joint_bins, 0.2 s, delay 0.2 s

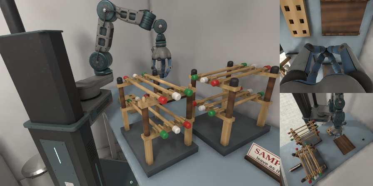R joints 12 71 12 106 0 63 15, 265 -393 208, 0 0 -100, -14 -99 0, 15, tips 0 -17 157, 17 0 157, 0 18 158, -18 0 157. Torso joints 589. Base. Camera -566 -477 431, 89 25 -37, 23 -97 -10

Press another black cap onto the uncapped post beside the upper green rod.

146 131 127 118 128 139 107 1 128 128 128 128 128 128 128 128 128 128 128 128 128 128 128 128
